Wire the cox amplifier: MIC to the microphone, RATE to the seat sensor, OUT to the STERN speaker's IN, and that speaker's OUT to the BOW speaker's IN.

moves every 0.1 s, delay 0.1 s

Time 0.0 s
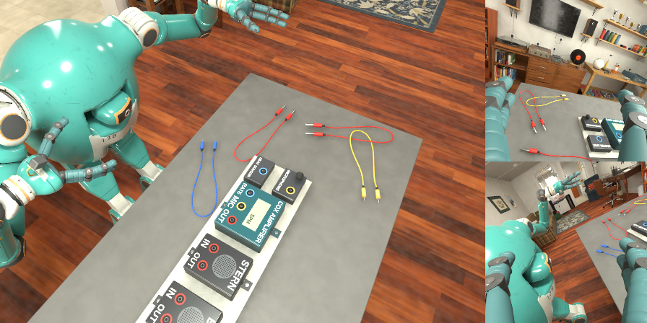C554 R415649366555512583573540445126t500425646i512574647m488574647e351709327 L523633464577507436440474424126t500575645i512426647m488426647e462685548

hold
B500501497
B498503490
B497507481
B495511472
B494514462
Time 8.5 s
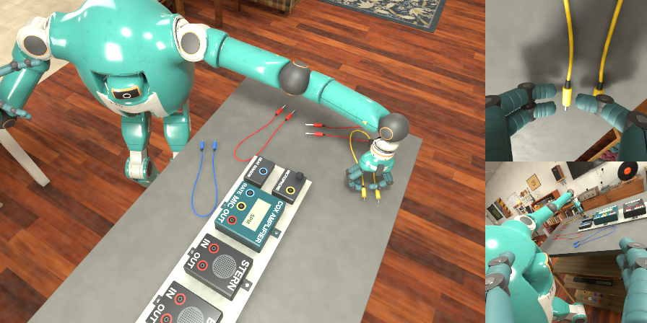C554 R364649413599512498493540409126t500425646i512574647m488574647e297709446 L596711377498599486599500487021t500519630i512481630m488481630e542658435

L495505501
L493504502500499500500
L492503502
L494503501
L498504500
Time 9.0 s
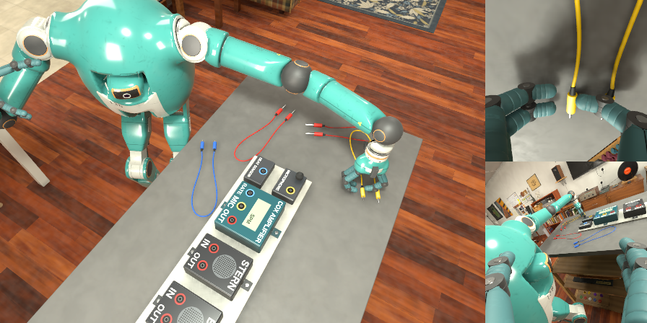C554 R364649413599512498493540409126t500425646i512574647m488574647e297709446 L593714377499599486599500487021t500519630i512481630m488481630e544660441

hold
hold
hold
hold
L500502500
L500504500
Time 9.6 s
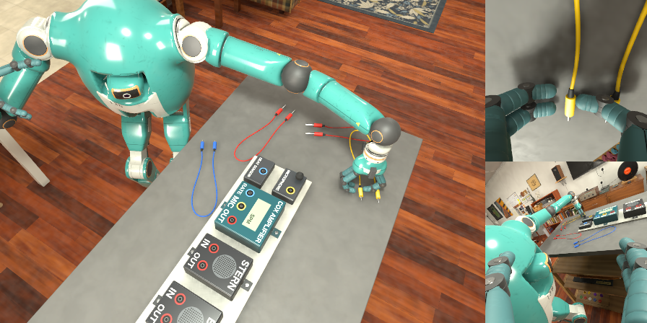C554 R364649413599512498493540409126t500425646i512574647m488574647e297709446 L593715377498599486599500487021t500519630i512481630m488481630e544660441

L500505500
L500500500
Li500500502
hold
hold
hold
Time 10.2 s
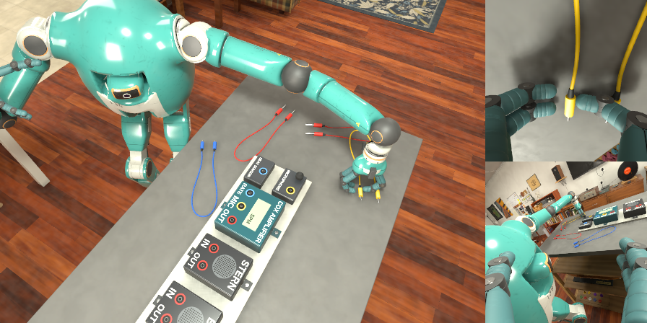C554 R364649413599512498493540409126t500425646i512574647m488574647e297709446 L592715377498599486599500487021t500519630i512482630m488481630e544660441

Li500499501
hold
L500501498
L500501497
hold
hold
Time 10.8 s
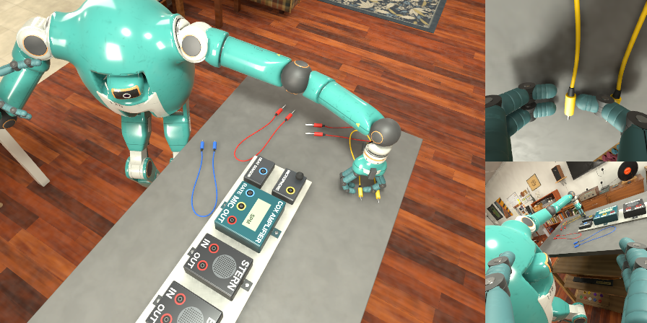C554 R364649413599512498493540409126t500425646i512574647m488574647e297709446 L592715377498599487599500487021t500519630i512482630m488481630e544660440

Lt500499499i500500501
Lt500495500i500505501m500505501
Li500505500m500505500
Lt500496500i500505500m500505500
Lt500497500i500505500m500505500
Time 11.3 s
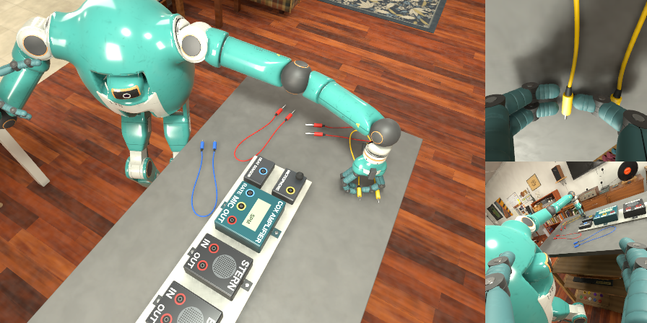C554 R364649413599512498493540409126t500425646i512574647m488574647e297709446 L592715377498599487599500487012t500515630i512486630m488486631e544660440

L500500500t500497500i500505500m500505500
Lt500497500i500504501m500505500
Lt500502500i500504501m500500499
L501501500t500500499i500500499m500501499
L501502500t500497497i500501498m500502498
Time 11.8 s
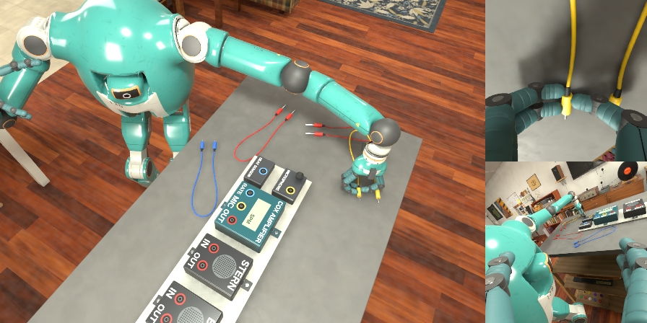C554 R364649413599512498493540409126t500425646i512574647m488574647e297709446 L592715377498599486599500487008t500515630i512491631m488489631e544660440

Lt500494496i500501498m500504498
Lt500495497
L500502500t500496499i500502500
hold
hold
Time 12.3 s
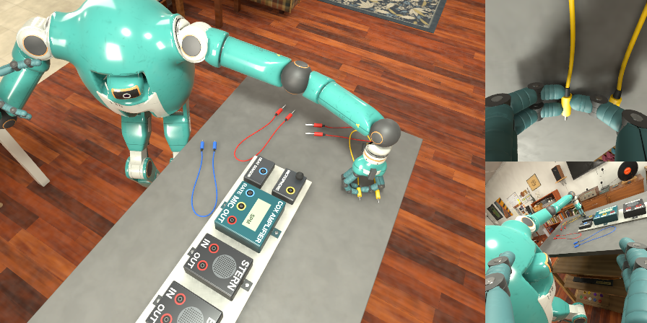C554 R364649413599512498493540409126t500425646i512574647m488574647e297708446 L593715377498599486599500487005t500513629i512491629m488490630e544660440

hold
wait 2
L497492501t500495497i500504499m500506498
L494482503t500487492i500510495m500511494
L491475505498502497500t500480485i500517489m500518489
L488474506497505494500t500477482i500519487m500520487
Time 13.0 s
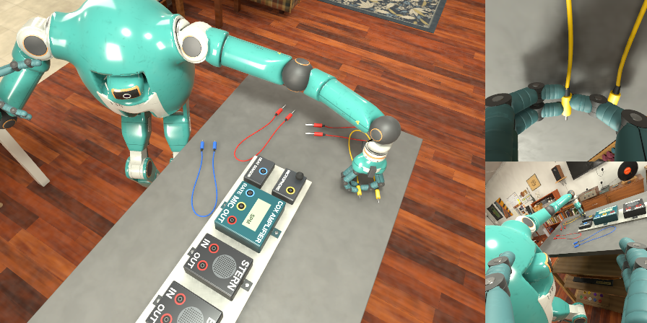C554 R364649413599512498493540409126t500425646i512574647m488574647e297709446 L591710377499599486599499487004t500512629i512492630m488490630e546657446

L485476506496509492500e510490533
L485479505496511489500m500521487e507497533
L484481506495514485500t500477481e506504535
L480480506494518482500i500519487m500521486e504509537
L477480507494522479500e503511535
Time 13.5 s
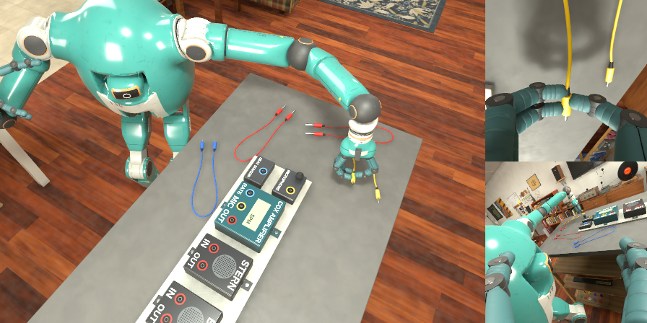C554 R364649413599512498493540409126t500425646i512574647m488574647e297709446 L582698380517596477591476467003t500511629i512492630m488490631e550656466

L475479507495525477500e500515535
L474483507496527476500e498521530
L474482505496528475500
L475489506498528475500
L476487504498528476500
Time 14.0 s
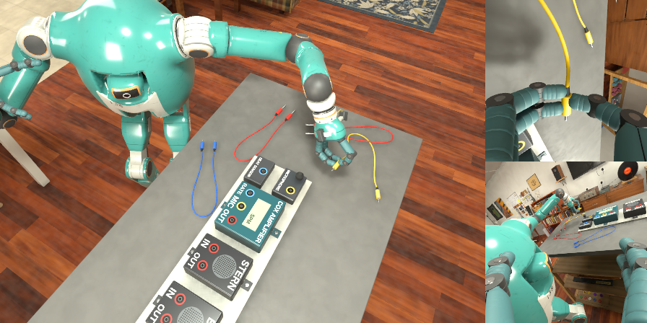C554 R364649413599512498493540409126t500425646i512574647m488574647e297709446 L569687383540579454546439436003t500511629i512492630m488490631e549664483

L476490504498528476500
L477492504498528476500
L478493504499528476500
L478493503499528476500
L478494502498529477500
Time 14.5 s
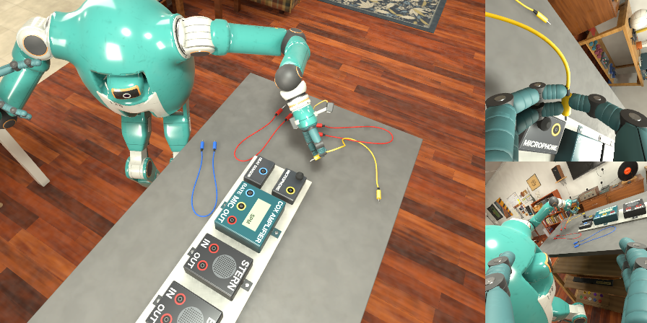C554 R364649413599512498493540409126t500425646i512574647m488574647e297709446 L556682385540558429478431431003t500511629i512492630m488490631e545669498

L479495502498529477500e490497529
L479496501497529477500e491490529
L480497500496529477500e492485525
L481498499494529477500e494476521
L482499497493529478500e499462513
